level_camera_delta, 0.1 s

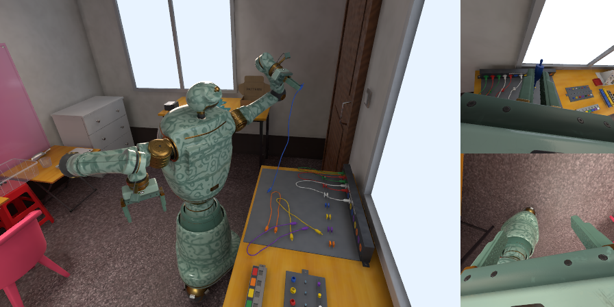R -325 601 682, 0 100 1, -91 1 -41, 110. L 297 309 1161, 68 46 -57, -57 -16 -81, 12. Base. Camera 860, -2 48 88, 100 5 0

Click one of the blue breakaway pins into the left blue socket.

R500500500 L504469505476486502488 B500500500
